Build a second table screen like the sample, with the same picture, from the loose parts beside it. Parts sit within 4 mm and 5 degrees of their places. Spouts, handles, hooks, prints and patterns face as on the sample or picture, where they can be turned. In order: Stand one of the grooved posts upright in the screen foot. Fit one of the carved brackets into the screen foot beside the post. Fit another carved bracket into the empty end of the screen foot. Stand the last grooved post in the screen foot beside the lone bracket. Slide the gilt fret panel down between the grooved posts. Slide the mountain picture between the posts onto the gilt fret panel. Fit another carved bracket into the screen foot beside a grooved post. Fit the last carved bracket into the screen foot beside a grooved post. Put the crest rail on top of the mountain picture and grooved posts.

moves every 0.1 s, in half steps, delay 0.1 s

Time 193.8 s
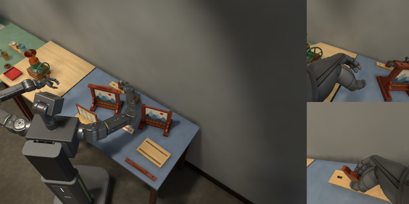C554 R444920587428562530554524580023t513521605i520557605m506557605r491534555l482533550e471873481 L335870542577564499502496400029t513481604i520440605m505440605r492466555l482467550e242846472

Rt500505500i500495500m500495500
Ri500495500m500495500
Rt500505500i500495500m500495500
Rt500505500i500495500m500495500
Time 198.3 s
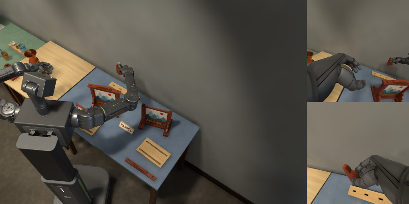C554 R444871586428562530554524580007t512529605i519548606m504550606r492535547l482535543e473828480 L335830542577564499502496400029t513481604i520440605m505440605r492466555l482467550e242806472

hold
R500494489504504498500
R501492478507506497500
R504488459515512494500
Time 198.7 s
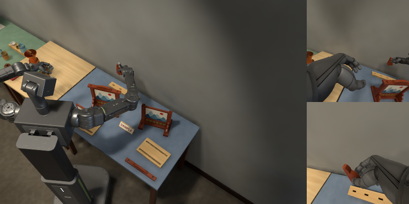C554 R444870586429563532556523580007t512529605i519548606m504550606r492535547l482535543e475828478 L335830542577564499502496400029t513481604i520440605m505440605r492466555l482467550e242806472

R506484443520516491500t500519492i498489495r499501500
R507478425528520490500 L500498496
R506474413533522490500
R508472405537524489500
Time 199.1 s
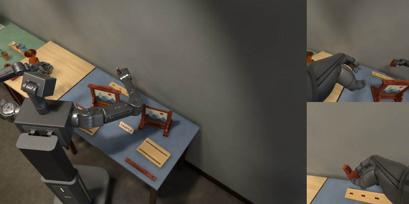C554 R446868575437561548565508575007t512529604i518548605m504550606r491536547l482535543e483829465 L335830542577564499502496400029t513481604i520440605m505440605r492466555l482467550e242806472

R508470405538526488500
R508470407540526487500
R509470409540526487500
R509470409539526485500
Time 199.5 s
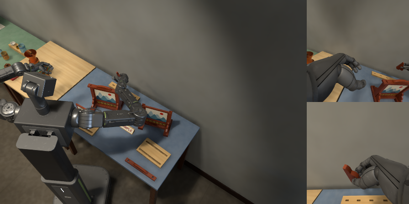C554 R447863560451553569576487564007t512529604i518548605m504550606r491536547l482535543e487833450 L335830542577564499502496400029t513481604i520440605m505440605r492466555l482467550e242806472

R510472407538526488500e515492439
R517476406535526491500e516480445
R525480405532526497500
R530486418523522503500
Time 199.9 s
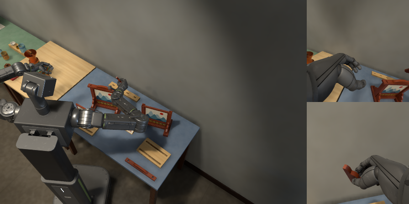C554 R450858545465540585583471548007t511529604i518548605m504550606r491536547l482535543e490830440 L335830542577564499502496400029t513481604i520440605m505440605r492466555l482467550e242806472

R529492431517518508500e508482457
R530498444511514511500e500506448
R531502445509514511500e494528429
R538504441506514515500e484542407
